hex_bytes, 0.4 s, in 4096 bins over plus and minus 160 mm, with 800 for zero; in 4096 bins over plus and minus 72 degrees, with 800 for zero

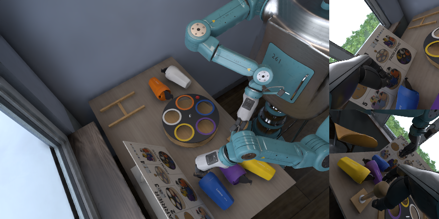R 229 845 457, 0 100 0, -62 0 -79, 61, tips 15 9 124, 21 85 125, 5 85 125. L 55 812 262, 0 100 0, 99 0 14, 0, tips 15 -40 125, 21 -50 125, 4 -50 125. Base. Camera 1015, -10 83 54, 99 12 0

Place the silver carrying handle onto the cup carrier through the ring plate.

800800800800800800B118008BA801800730801800733801800800800800800800FFF800800800800800800800800800800800800
